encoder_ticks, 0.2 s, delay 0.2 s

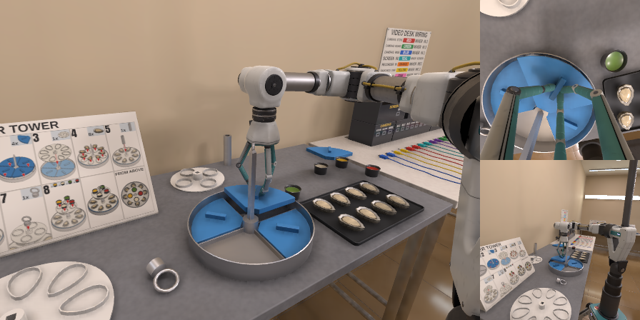R joints 92 60 -85 114 -90 93 41, 451 -212 893, 0 1 -100, -97 -23 0, 6, tips 0 -17 199, 5 3 198, -4 3 199. Torso joints 288. Base. Camera 215 384 1253, 42 -82 -38, -89 -46 1
3097,2726,1083,3343,1022,3105,2515,6,0,-17,199,5,3,198,-4,3,199,288,0,0,2048

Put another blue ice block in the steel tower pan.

3078,2726,1048,3344,995,3062,2514,0,0,-13,198,0,0,196,0,-1,197,287,0,0,2048
